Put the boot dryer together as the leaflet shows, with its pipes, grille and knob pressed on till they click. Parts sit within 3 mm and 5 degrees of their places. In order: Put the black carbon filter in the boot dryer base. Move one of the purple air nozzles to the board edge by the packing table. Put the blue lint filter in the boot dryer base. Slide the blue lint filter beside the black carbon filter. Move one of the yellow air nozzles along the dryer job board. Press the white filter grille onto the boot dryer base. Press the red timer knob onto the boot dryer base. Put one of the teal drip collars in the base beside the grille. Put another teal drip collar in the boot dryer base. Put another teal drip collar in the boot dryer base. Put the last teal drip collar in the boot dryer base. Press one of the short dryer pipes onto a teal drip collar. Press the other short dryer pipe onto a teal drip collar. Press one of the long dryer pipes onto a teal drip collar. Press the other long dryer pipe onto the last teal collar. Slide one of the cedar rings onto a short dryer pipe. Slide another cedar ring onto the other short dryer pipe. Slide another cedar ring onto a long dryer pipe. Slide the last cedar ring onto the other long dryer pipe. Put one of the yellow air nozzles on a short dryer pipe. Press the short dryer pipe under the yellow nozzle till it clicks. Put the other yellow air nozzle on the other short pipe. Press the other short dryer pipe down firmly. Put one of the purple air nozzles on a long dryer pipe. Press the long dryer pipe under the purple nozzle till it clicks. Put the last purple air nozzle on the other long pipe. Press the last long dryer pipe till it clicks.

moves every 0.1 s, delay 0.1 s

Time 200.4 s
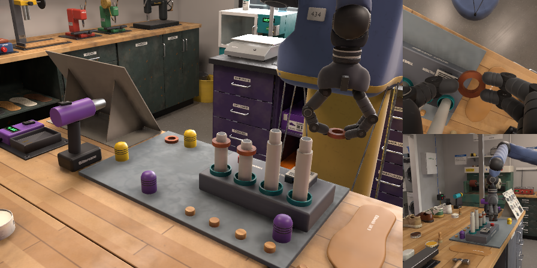C524 R583588463501600499597498474034t500471658i515528660m485528660e499468523

R467472464501492501500e502482507
R465478462500491501500e504485505
R465480461499491501500e504489503
R466485464500492501500e506494499
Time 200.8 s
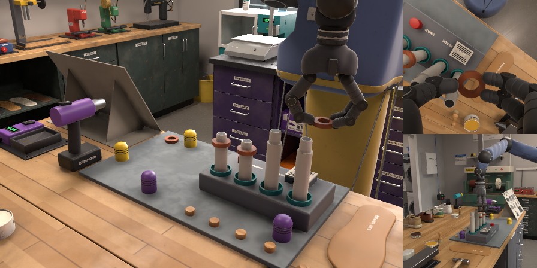C524 R567577447501600500599499487034t500471658i515528660m485528660e499460527

R476498474500494501500e505501496
R486512485499496501500e502509494
R496512494
R500504499t500517493i500485494m500485494
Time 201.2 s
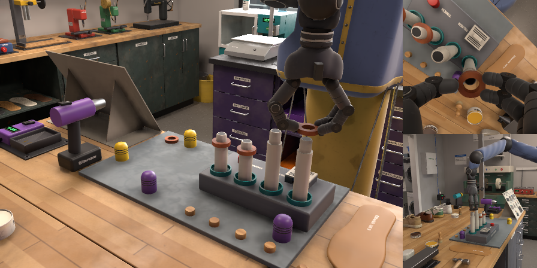C524 R558578437501600500600499495034t500471658i515528660m485528660e500460527

Rt500515494i500486495m500487495
Rt500512495i500488495m500488495
hold
hold
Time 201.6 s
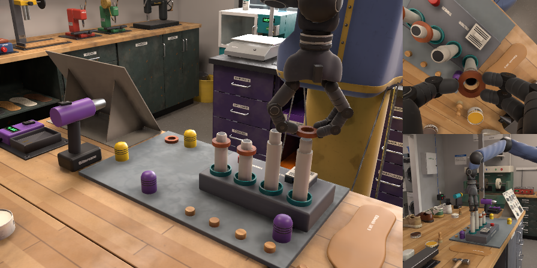C524 R558578437501600499600499495034t500471658i515528660m485528660e500460526

R501503500
R502506500499500500500
R502507500
R502507500
